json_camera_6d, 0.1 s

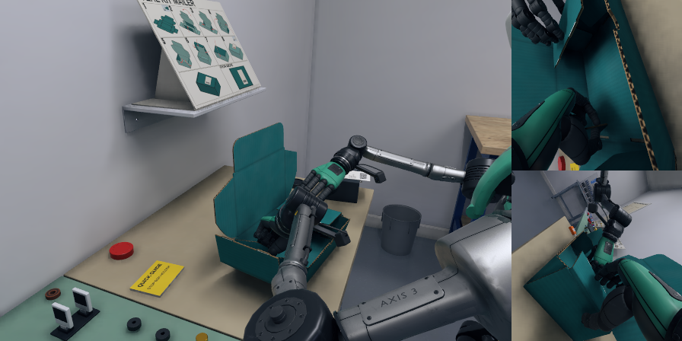R 146 100 939, -57 80 17, -35 -5 -94, 62, tips 15 9 125, 20 88 126, 4 85 125, -12 85 122, -28 87 109. L 20 210 824, -50 83 25, -9 24 -97, 0, tips 12 -34 108, 20 -48 107, 6 -47 63, -10 -43 55, -22 -42 51. Base. Camera 521, 1 -93 -37
{"right": {"position": [0.146, 0.100, 0.939], "rotation": [0.744, 0.594, -0.306, -0.345, -0.050, -0.937], "gripper": 0.062, "thumb": [0.015, 0.009, 0.125], "index": [0.020, 0.088, 0.126], "middle": [0.004, 0.085, 0.125], "ring": [-0.012, 0.085, 0.122], "little": [-0.028, 0.087, 0.109]}, "left": {"position": [0.020, 0.210, 0.824], "rotation": [0.863, 0.503, 0.048, -0.088, 0.243, -0.966], "gripper": 0.000, "thumb": [0.012, -0.034, 0.108], "index": [0.020, -0.048, 0.107], "middle": [0.006, -0.047, 0.063], "ring": [-0.010, -0.043, 0.055], "little": [-0.022, -0.042, 0.051]}, "base": [0.000, 0.000, 0.000]}

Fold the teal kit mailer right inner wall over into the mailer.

{"right": {"position": [0.142, 0.118, 0.944], "rotation": [0.749, 0.587, -0.307, -0.440, 0.095, -0.893], "gripper": 0.049, "thumb": [0.015, 0.009, 0.124], "index": [0.021, 0.082, 0.126], "middle": [0.004, 0.084, 0.125], "ring": [-0.012, 0.085, 0.122], "little": [-0.028, 0.087, 0.109]}, "left": {"position": [0.020, 0.211, 0.825], "rotation": [0.864, 0.501, 0.047, -0.090, 0.246, -0.965], "gripper": 0.000, "thumb": [0.020, -0.059, 0.090], "index": [0.023, -0.034, 0.097], "middle": [0.006, -0.045, 0.063], "ring": [-0.011, -0.043, 0.056], "little": [-0.021, -0.041, 0.052]}, "base": [0.000, 0.000, 0.000]}
